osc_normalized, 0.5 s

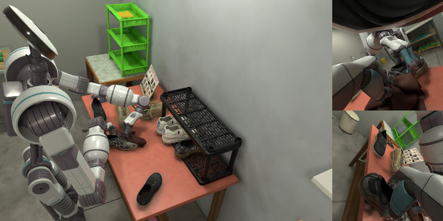R 389 197 54, 25 -17 -95, 55 84 0, 62, tips 22 16 153, 30 98 155, 6 99 154. L 489 167 78, -30 -22 -93, 74 56 -37, 0, tips 20 -40 153, 33 -61 154, 7 -60 154. Base. Camera -20 -1189 1399, 40 69 -61, 88 -46 7

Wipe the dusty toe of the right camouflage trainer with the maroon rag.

[0.000, 0.000, 0.000, 0.000, 0.000, 0.000, 0.29, 0.004, 0.018, -0.003, -0.005, -0.010, -0.001, -0.003, -0.016, 0.000, 0.122, -0.154, -0.016, 0.000, 0.000, 0.000, 1.00, 0.000, 0.000, 0.000, 0.000, 0.000, 0.000, 0.000, 0.000, 0.000, 0.000, 0.000, 0.000]
